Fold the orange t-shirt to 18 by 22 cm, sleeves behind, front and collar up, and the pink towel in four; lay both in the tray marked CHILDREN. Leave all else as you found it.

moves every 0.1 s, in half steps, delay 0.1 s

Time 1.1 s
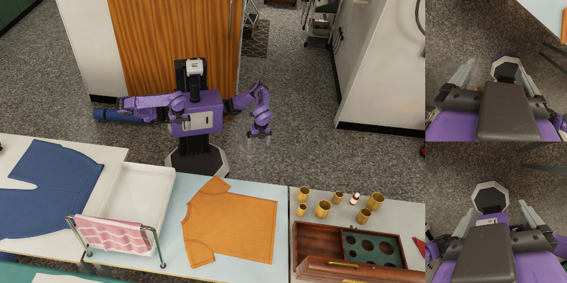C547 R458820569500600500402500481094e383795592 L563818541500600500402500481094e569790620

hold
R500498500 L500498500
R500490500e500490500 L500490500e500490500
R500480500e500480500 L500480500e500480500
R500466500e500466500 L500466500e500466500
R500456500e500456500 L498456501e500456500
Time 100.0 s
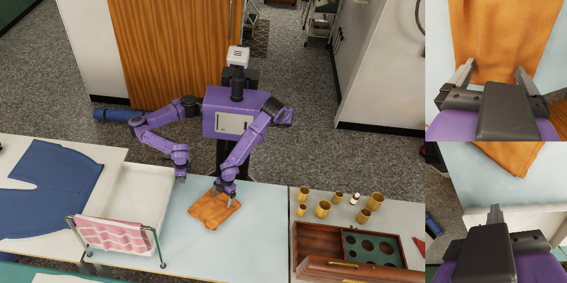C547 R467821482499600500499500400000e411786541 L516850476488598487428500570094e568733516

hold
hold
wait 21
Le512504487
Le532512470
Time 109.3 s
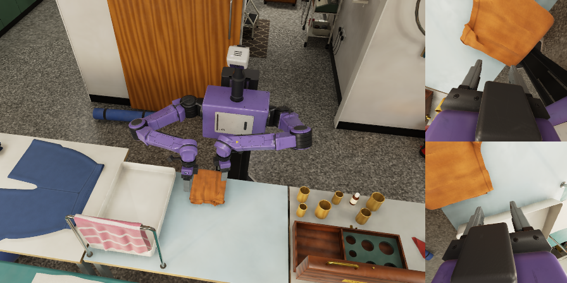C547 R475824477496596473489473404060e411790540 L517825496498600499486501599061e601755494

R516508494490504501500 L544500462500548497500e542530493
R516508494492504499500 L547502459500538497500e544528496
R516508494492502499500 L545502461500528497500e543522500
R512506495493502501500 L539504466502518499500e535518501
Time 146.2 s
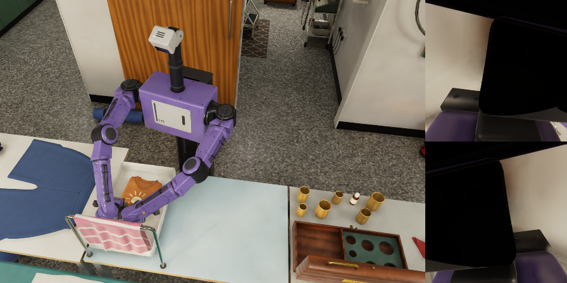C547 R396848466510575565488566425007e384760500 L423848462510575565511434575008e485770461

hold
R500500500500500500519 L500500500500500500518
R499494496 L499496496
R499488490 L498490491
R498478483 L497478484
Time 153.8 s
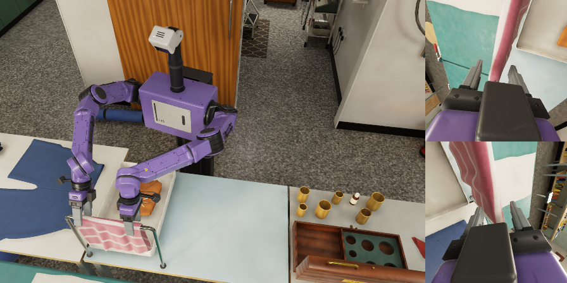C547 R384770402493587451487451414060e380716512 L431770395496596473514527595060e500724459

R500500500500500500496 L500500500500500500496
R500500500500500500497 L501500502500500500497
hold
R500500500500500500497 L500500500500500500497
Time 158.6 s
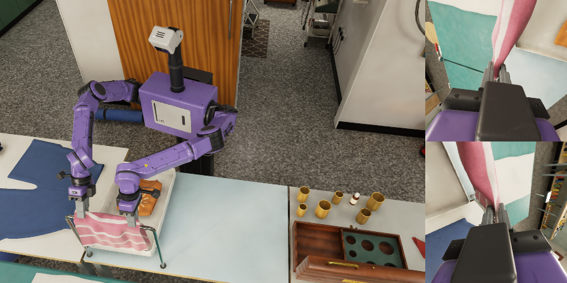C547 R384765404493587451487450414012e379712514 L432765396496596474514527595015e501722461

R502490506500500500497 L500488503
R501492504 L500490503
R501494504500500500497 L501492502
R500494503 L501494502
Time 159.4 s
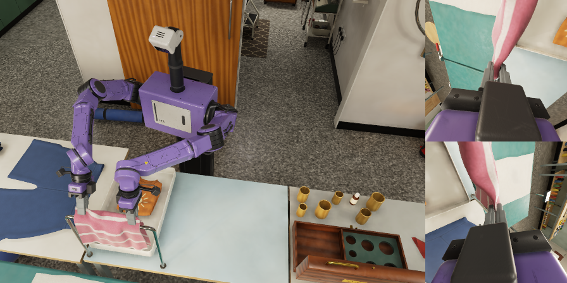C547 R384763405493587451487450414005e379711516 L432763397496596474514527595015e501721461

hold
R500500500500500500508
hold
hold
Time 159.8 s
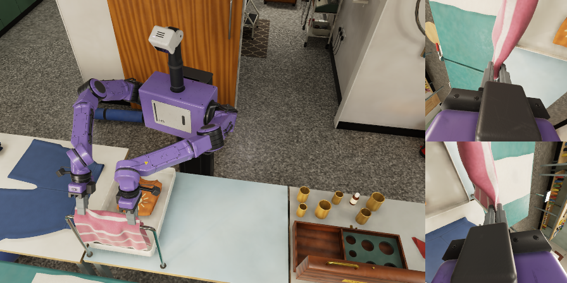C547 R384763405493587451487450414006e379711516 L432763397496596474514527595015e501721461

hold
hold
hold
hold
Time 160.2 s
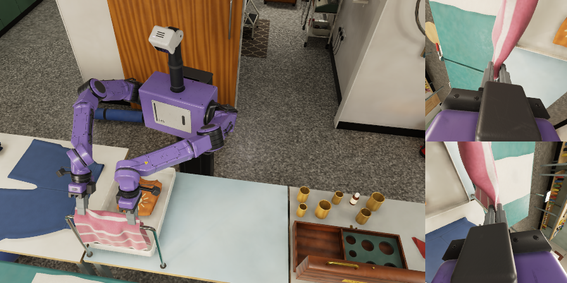C547 R384763405493587451487450414006e379711516 L432763397496596474514527595015e501721461

hold
hold
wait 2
R500498500500500500504 L500500500500502500495
hold
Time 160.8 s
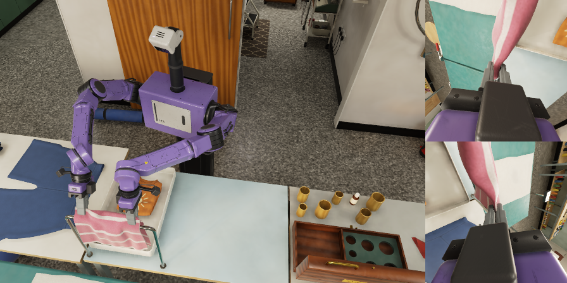C547 R384763405493587451487450414006e379711516 L432763397496596474514527595013e501721461

hold
hold
L500498503500500500496
hold
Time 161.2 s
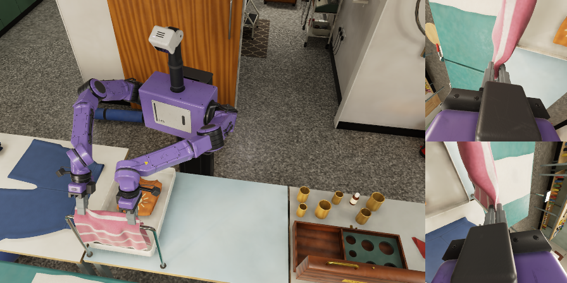C547 R384763405493587451487450414006e379711515 L432763397496596474515527595012e501721461

L500498500500500500504
L500500500
L500500500
hold
hold
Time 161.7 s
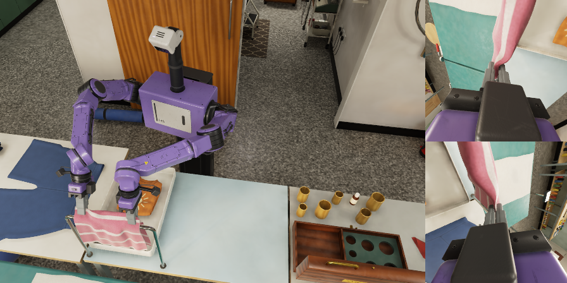C547 R384763405493587451487450414006e379711515 L432763397496596474515526595011e501721461

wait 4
L500498500
R501490502 L501490502496498501500
R501480502 L500480503494498502500
R501464504497500500500 L502466506489500502500
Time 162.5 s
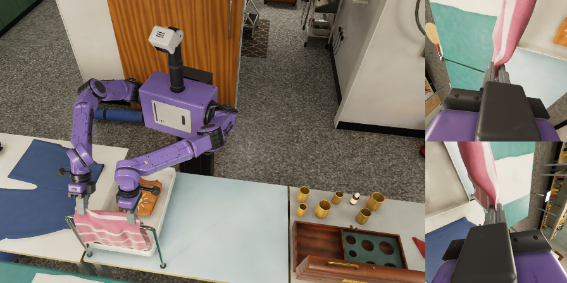C547 R384762405493587451487450414006e379711516 L432762397496596473514528595011e501720461

R501452504 L502454509489500502500
R501440507497500500500 L503442513486500502500e520474511
R501434510497500500500 L502436517484500503500e522472513
R502430511496500501500 L503432519481500503500e526468515
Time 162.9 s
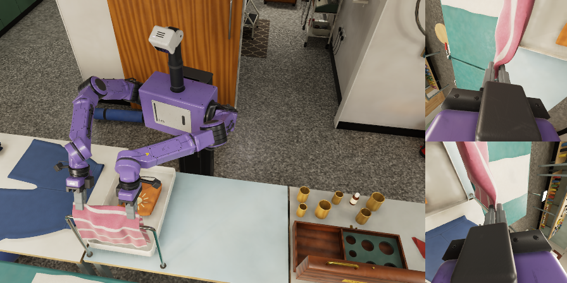C547 R385754406493586450487449415006e380709517 L432754398495594466514534593011e503716463

R502430514496500501500 L503430519481500503500
R503430516496500501500 L503430521483498502500
R501432520494500500500 L504432523483498502500
R503432524494500500500 L504434526483500502500
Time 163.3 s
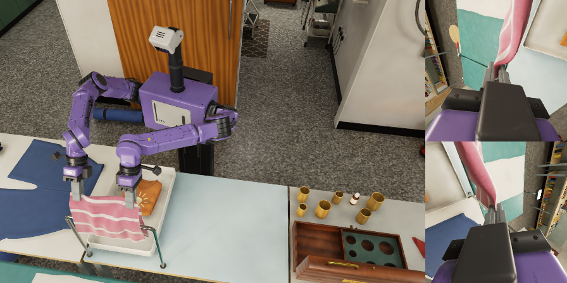C547 R385741408492585447488447416006e381705520 L433741402493589455512545588012e508709467

R502434527496500501500 L504434526481500503500
R505436530496500501500 L505436530481500503500
R508438533496500501500 L506436532483500502500e521472521
R507440539 L506440537489500502500e518476521
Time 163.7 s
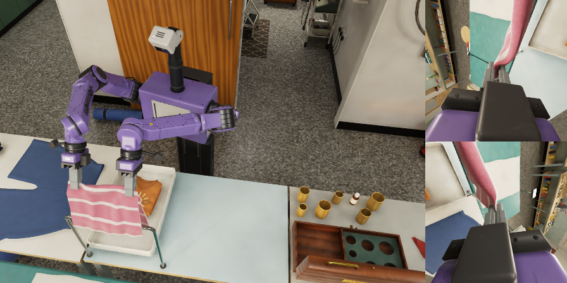C547 R385732413492583445488445418006e381701524 L433732406492584447512554583012e511705470

R505442543497500500500 L506444540e513478521
R505446546497500500500 L505448546497500500500e513476524
R505450549e487476543 L506452550497500500500e511476525
R507458547 L508458549
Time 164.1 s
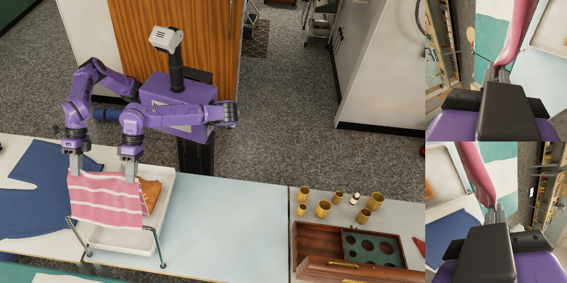C547 R387721421492582443488443419006e379695533 L434721414491582443512558581012e514699475

R507466544498500501500 L507464544
R506476534 L505474536
R504482526 L504484526
R502490514 L502492514
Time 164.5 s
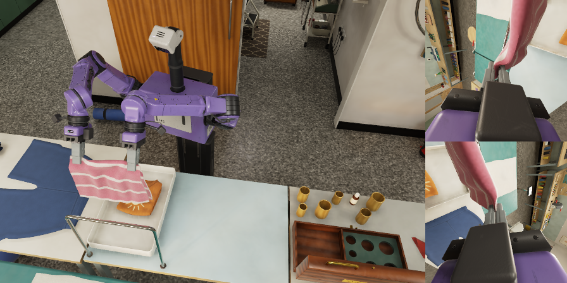C547 R388716427491582443488442419006e378692539 L436716420491581442511558580012e516696478

L501498507500500500500
hold
hold
L500498500
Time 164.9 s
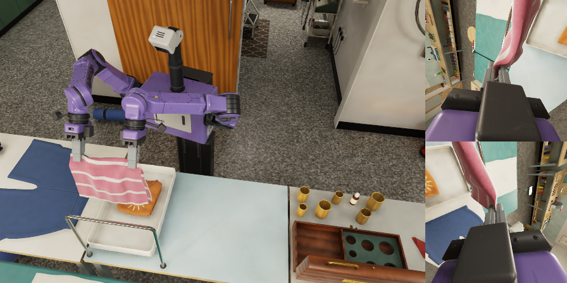C547 R388716428491582443488443419006e378692539 L436716421491581443511558581012e516696478

hold
hold
hold
hold
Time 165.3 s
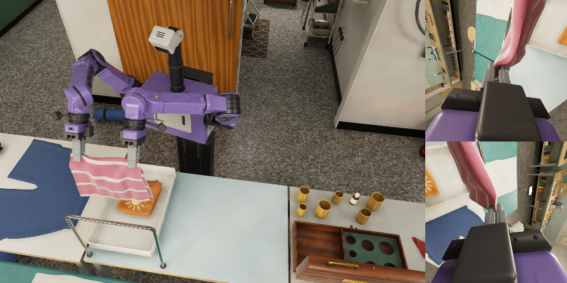C547 R388716428491582443488442419006e378692539 L436716421491581442511558581012e516696478

hold
hold
hold
hold
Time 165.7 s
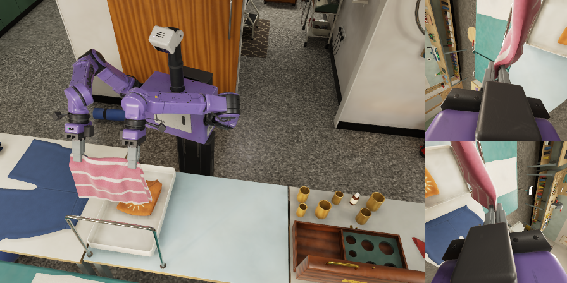C547 R388716428491582443488442419006e378692539 L436716421491581442511558581012e516696478

hold
hold
hold
hold
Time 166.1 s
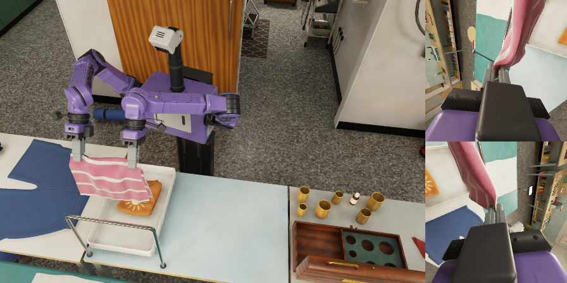C547 R388716428491582443488442419006e378692539 L436716421491581443511558581012e516696478

hold
hold
hold
hold
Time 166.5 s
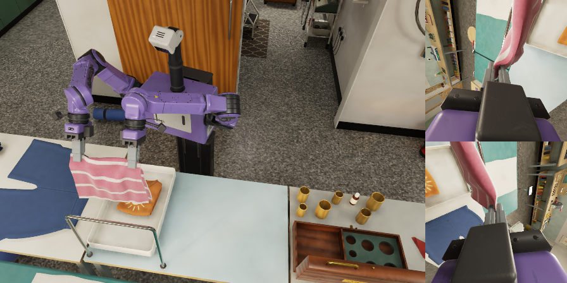C547 R388716428491582443488442419006e378692539 L436716421491581442511558581012e516696478

hold
hold
hold
hold
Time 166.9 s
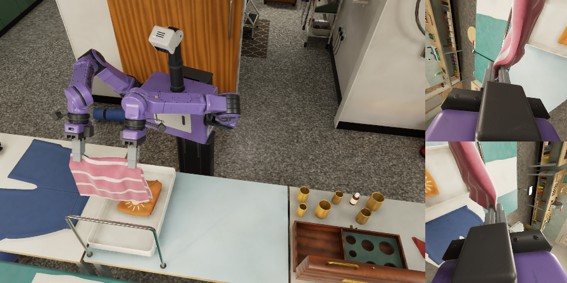C547 R388716428491582443488442419006e378692539 L436716421491581442511558581012e516696478

hold
hold
hold
hold
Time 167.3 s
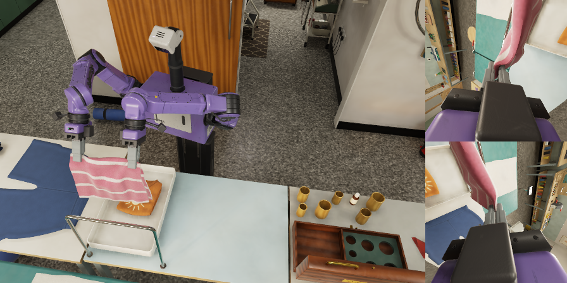C547 R388716428491582443488442419006e378692539 L436716421491581442511558581012e516696478

hold
hold
hold
hold
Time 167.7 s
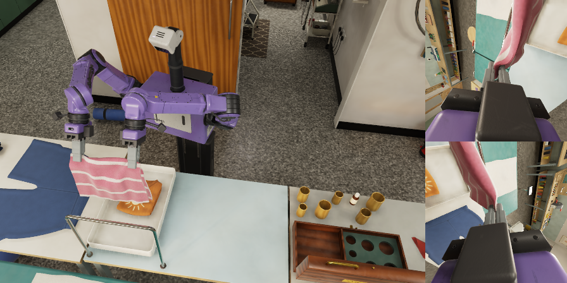C547 R388716428491582443488442419006e378692539 L436716421491581442511558581012e516696478

hold
hold
hold
hold
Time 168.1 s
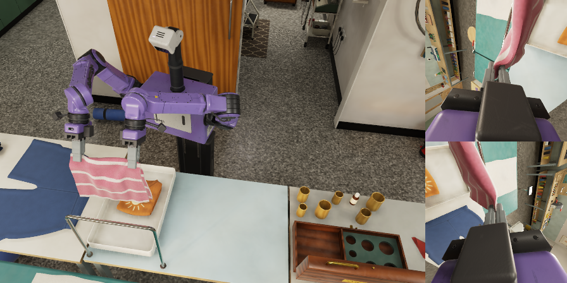C547 R388716428491582443488442419006e378692539 L436716421491581442511558581012e516696478

hold
hold
hold
hold
B500500506
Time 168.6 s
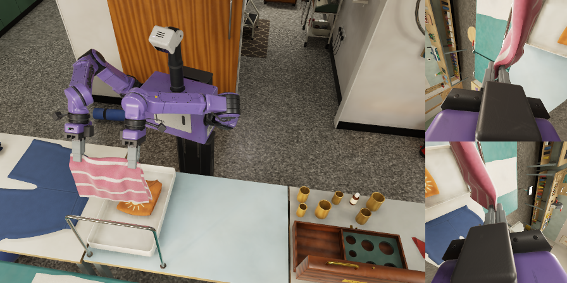C547 R388716428491582443488442419006e378692539 L436716421491581442511558581012e516696478

B500500517
B500500531
R506500498 L506500498 B500500544
L509500498 B500500555
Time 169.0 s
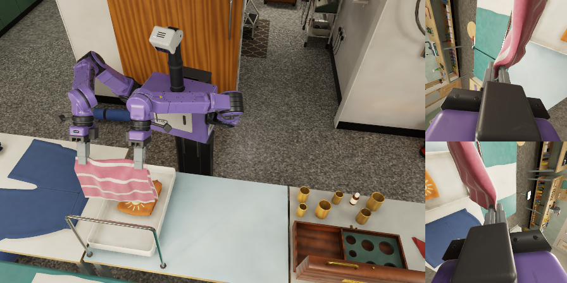C547 R398716422496582443494442418006e380692532 L446716419496581442505558581012e523696483

B500500564
R506498500 B500500570
B500500576
R501498502 L501498502 B500500579
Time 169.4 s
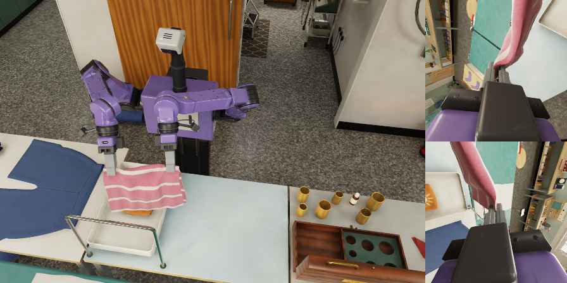C547 R424716412506582443508442419006e386692520 L472716418506581442491558581012e534696491

B500500581
B500500580
B500500577
B500500571
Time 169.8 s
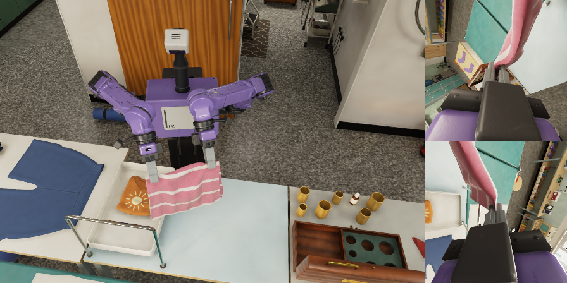C547 R464716406520582446529442423006e401692499 L510716424520581446471558576012e552696513

B500500564
B500500555
R496500501499498498504 L496500501 B500500544
B500500532
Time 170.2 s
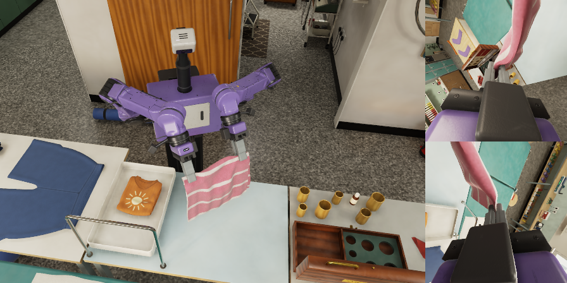C547 R488716408528582450540442429006e411692491 L530716432528581449460558571012e558696525

L494500500 B500500519
R494498500500500500500
R493498498 L493498498
hold
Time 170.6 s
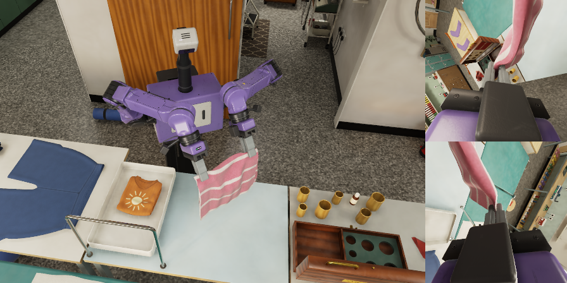C547 R495716409531581451543442431005e415692487 L536716435531581451456558569012e560696531

hold
R501500502
hold
hold
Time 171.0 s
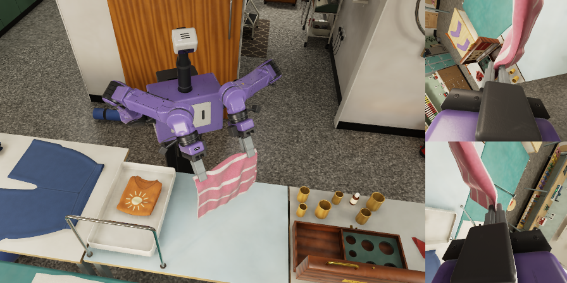C547 R494716409531582451543442431005e414692487 L535716435531581451456558569012e559696531

hold
hold
L500500500
hold
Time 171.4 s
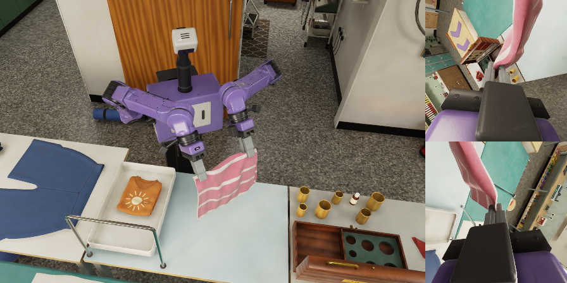C547 R494716409531582451543442431005e414692487 L535716435531581451457558569012e559696531

hold
hold
hold
hold
hold
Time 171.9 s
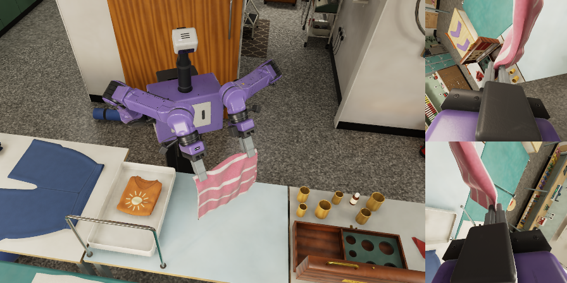C547 R494716409531582451543442431005e414692487 L535716435531581451457558569012e559696531

hold
R509506498500498500500 L507506502500498500500
R520516496500494500500 L515516503500496500500
R535530491501490502500 L525528502501492502500
R546540486501488502500 L535540501501488502500
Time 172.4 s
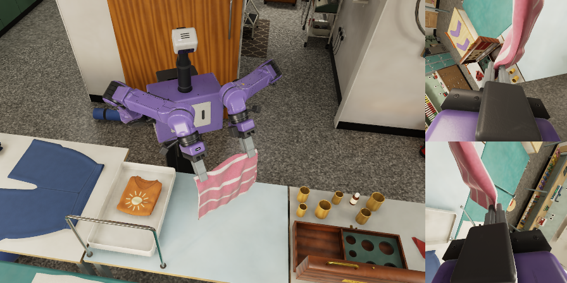C547 R496717409532582452544442431005e416693486 L536717435531581451456558568012e561696531

R554550483501486502500 L542552503504486502500
R560558480501484502500 L545558503504484502500
R558564481501484502500 L544564504504484502500e528516502
R557568483501484502500 L541568504503484503500e527518500
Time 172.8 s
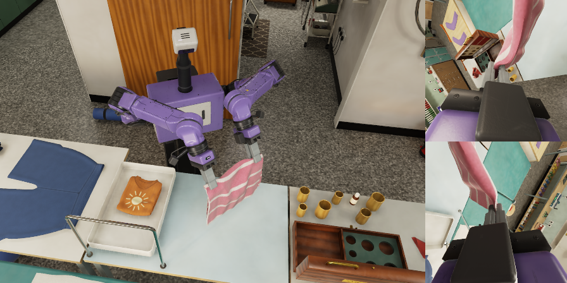C547 R504724406534583455550444434005e421696482 L542724435534582454450557566012e563697532

R555570484501484502500 L536572505503484503500e527518500
R552574487503482503500 L534572505503484503500e523516499
R546576486501484502500 L529576506504484502500e521516497
R542580487501484502500 L527578506503486500500
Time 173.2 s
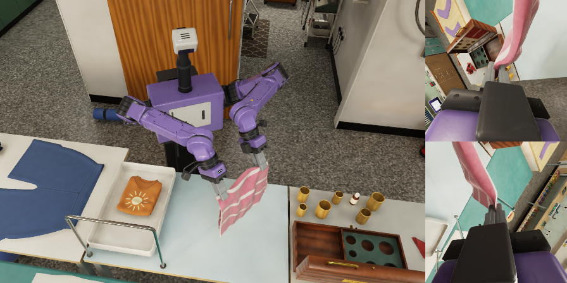C547 R513736403537584459556445438005e428702477 L549736436537584459443555561012e568700532

R536580487501486502500 L522582507503486500500
R533582490501488502500 L518582506501488502500
R527584492501488502500 L515584505501488502500
R524586495501490502500 L512586505501490502500e516524488
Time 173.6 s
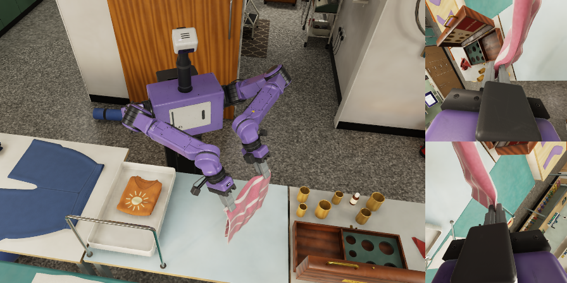C547 R521752401539585464563447443005e433710471 L553752437540584464438554557011e571704531

R520588496501490502500 L510586505501492502500
R517588496500492500500 L507588505501492502500
R513588497500494500500 L505588503
R510588499500494500500 L501590504501496502500e511524482
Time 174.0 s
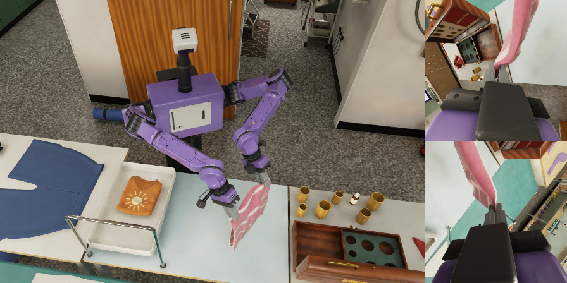C547 R524767400540585467566448446005e435716468 L555767437541585467434553554011e573707528

R504588502 L501588504e510528481
R498590504 L498590507e510528481
R491590508 L492588509e504526480
R485586513 L485586513e500522479
